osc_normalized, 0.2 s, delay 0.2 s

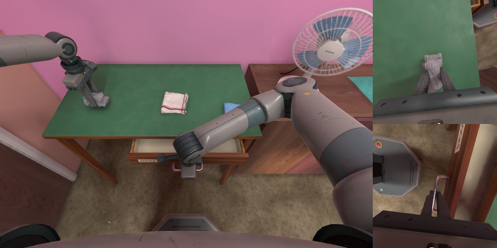R 377 -5 32, 11 -1 -99, 99 1 11, 12. L 656 410 151, 0 0 -100, -99 12 0, 31. Base. Head 0 54. Camera 130 2 710, 58 0 -82, 0 -100 0

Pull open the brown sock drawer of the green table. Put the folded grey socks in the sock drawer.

[-0.227, 0.000, 0.000, 0.000, 0.049, 0.001, 0.86, -0.140, -0.218, 0.041, 0.003, -0.003, 0.418, 0.51, 0.000, 0.000, 0.000, 0.000, 0.000]
